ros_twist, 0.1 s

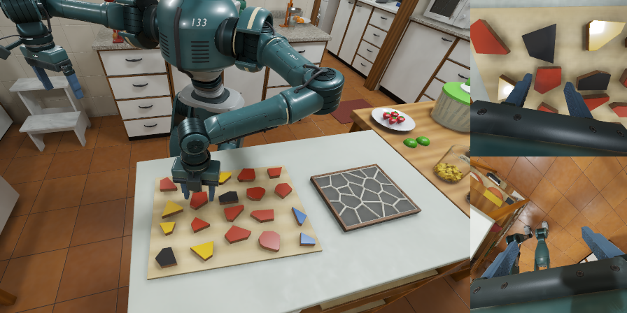R 385 -263 1082, 0 0 -100, 0 -100 0, 110. L 462 220 919, -1 -1 -100, -31 95 0, 57. Base. Camera 792 432 1441, -68 -24 -69, -37 93 5

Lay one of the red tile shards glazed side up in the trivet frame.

right_twist: {linear: {x: 0.000, y: 0.000, z: 0.000}, angular: {x: 0.00, y: 0.00, z: 0.00}}
right_gripper: {position: 0.110}
left_twist: {linear: {x: -0.005, y: 0.008, z: -0.013}, angular: {x: 0.01, y: -0.04, z: 0.00}}
left_gripper: {position: 0.057}
cmd_vel: {linear: {x: 0.000, y: 0.000}, angular: {z: 0.00}}
